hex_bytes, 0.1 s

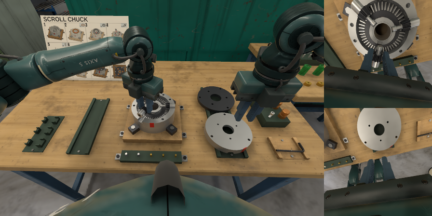R 215 291 243, 0 100 0, 100 -1 -5, 20. L -55 351 332, 0 100 1, 86 1 -52, 24. Base. Head 2 47. Camera 1331, 0 73 68, 100 0 0

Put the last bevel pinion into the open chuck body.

800800800800800800D06804804817800800800FFF800800800800800
